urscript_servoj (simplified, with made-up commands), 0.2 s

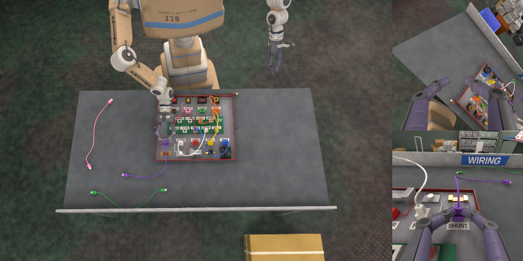R joints 85 11 -127 75 -32 -55 -111, 621 -198 43, 86 -16 -48, -19 -98 -2, 7, tips 0 -11 145, 0 13 146. L joints 144 56 -124 121 -67 -2 -76, 463 353 284, 59 -2 -81, 53 -74 41, 27, tips 0 22 146, 0 -22 147. Torso joints 480. Base. Camera 1092 -125 1437, -33 6 -94, 19 98 0
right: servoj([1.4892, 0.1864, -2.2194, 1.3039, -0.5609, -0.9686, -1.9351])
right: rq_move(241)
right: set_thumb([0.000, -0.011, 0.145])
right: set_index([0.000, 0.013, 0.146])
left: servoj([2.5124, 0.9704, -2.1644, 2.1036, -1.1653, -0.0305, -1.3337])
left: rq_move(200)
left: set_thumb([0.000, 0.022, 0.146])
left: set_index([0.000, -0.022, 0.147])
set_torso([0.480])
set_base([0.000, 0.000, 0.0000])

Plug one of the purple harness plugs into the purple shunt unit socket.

right: servoj([1.4768, 0.1762, -2.2363, 1.2821, -0.5445, -0.9586, -1.9432])
right: rq_move(255)
right: set_thumb([0.000, 0.016, 0.130])
right: set_index([0.000, -0.024, 0.123])
left: servoj([2.5124, 0.9690, -2.1640, 2.1008, -1.1652, -0.0288, -1.3345])
set_base([0.000, 0.000, -0.0006])
